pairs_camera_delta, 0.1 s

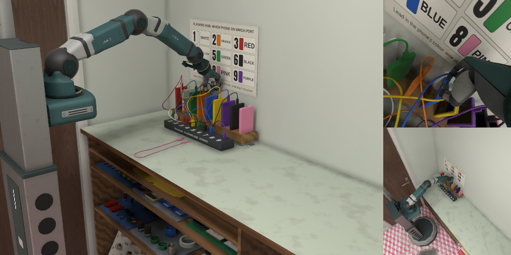R 95 -161 2227, 0 91 41, 80 -25 55, 2, tips 18 35 107, 18 58 108, 6 45 63. Base. Camera 732, -1 -95 -32

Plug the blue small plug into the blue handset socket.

position x=+1 y=+4 z=-1 rotation rx=+0.0 ry=-0.1 rz=+0.1 grip=-2 thumb thumb_x=+2 thumb_y=+16 thumb_z=-9 index index_x=+3 index_y=-14 index_z=-9 middle middle_x=+0 middle_y=+0 middle_z=+1 | base forward=+0 left=+0 turn_left=+0.0
